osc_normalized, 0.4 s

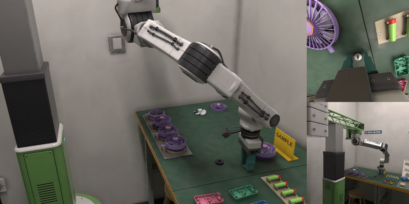R 672 -267 22, 0 0 -100, -14 -99 0, 36. Base. Camera 129 -1095 672, 20 90 -38, 97 -24 -4

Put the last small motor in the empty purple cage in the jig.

[0.003, -0.003, -0.011, 0.000, 0.000, 0.000, 0.56, 0.000, 0.000, 0.000]
